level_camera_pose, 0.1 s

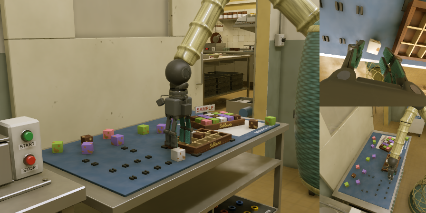R 57 345 1153, -1 100 0, 77 0 64, 52. Camera 427, 0 19 98, 100 2 0
R514586538499600500577500564052

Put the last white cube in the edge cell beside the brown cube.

R514587538499600500577500564052
